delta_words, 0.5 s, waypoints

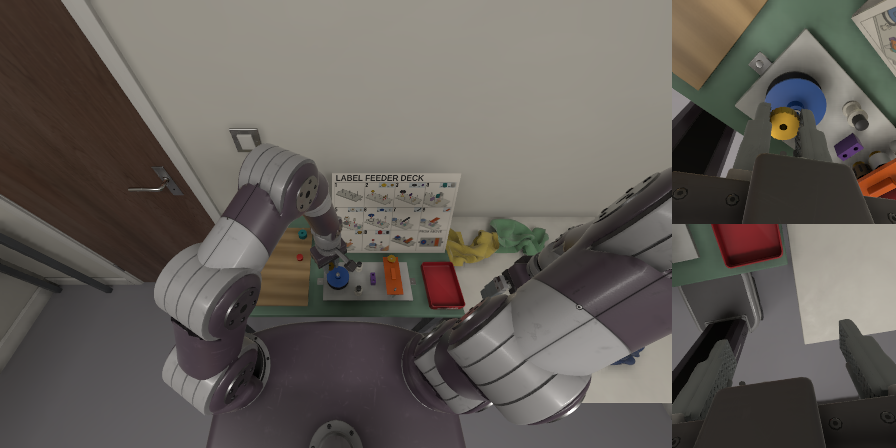R 405 582 202, 0 100 0, 100 0 0, 94. L -20 728 348, 1 100 0, 84 -1 54, 24. Base. Head 0 55. Camera 1693, 0 82 57, 100 0 0

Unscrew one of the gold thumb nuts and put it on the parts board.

R left 1 tipaway 0 L left 102 down 39 away 27 cw 30 tipleft 1 close 24 B500500500 E500500
